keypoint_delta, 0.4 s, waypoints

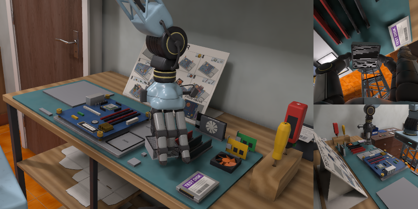R 47 428 751, 4 99 -9, 31 -10 -94, 69, tips 0 -49 175, 30 102 174, 0 44 177, -30 96 175. Base. Camera 514, 3 39 92, 100 -8 0

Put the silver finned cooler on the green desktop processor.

R467479547491499480525502528t500532493i500506496m500454485r500498501 B500500500
